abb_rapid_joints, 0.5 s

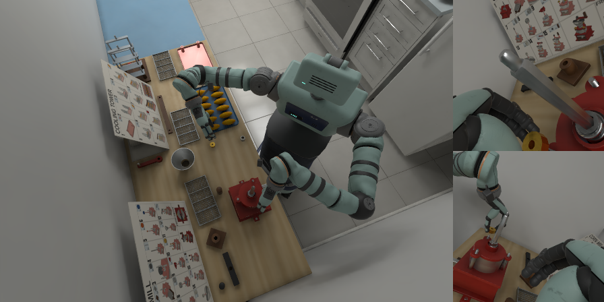R joints 39 79 19 113 145 -96 38, 440 -274 260, -6 42 -91, 74 62 24, 47, tips 13 10 105, 18 69 105, 3 69 106. L joints 102 40 -58 104 107 -133 135, 548 29 165, 0 0 -100, -99 -16 0, 19, tips 13 -23 105, 17 -55 105, 4 -55 106. Torso joints 147. Base. Camera 743 21 1047, -31 -24 -92, -55 83 -3
T_ROB_R: MoveAbsJ [39.1,78.6,19.1,113.4,145.1,-96.0,38.0], vmax, fine, tool0;
T_ROB_R: g_MoveTo 46.6;
T_ROB_R: Set_thumb [12.7,9.6,104.6];
T_ROB_R: Set_index [18.1,68.8,105.4];
T_ROB_R: Set_middle [3.0,68.9,105.6];
T_ROB_L: MoveAbsJ [101.6,39.9,-57.8,104.3,107.5,-133.0,135.3], vmax, fine, tool0;
T_ROB_L: g_MoveTo 19.3;
T_ROB_L: Set_thumb [13.0,-23.4,104.7];
T_ROB_L: Set_index [17.4,-55.1,104.9];
T_ROB_L: Set_middle [3.8,-55.3,105.5];
Set_torso [147.3];
Set_base [0.0,0.0,0.0];

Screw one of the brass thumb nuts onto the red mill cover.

T_ROB_R: g_MoveTo 46.7;
T_ROB_R: Set_thumb [12.6,9.9,104.6];
T_ROB_R: Set_index [18.1,68.9,105.4];
T_ROB_R: Set_middle [3.1,69.0,105.5];
T_ROB_L: MoveAbsJ [100.8,39.9,-58.0,104.9,106.5,-132.5,135.2], vmax, fine, tool0;
T_ROB_L: g_MoveTo 4.4;
T_ROB_L: Set_thumb [13.2,-34.0,101.8];
T_ROB_L: Set_index [17.7,-50.4,103.3];
T_ROB_L: Set_middle [4.1,-50.2,103.7];
Set_base [0.0,-0.1,0.0];
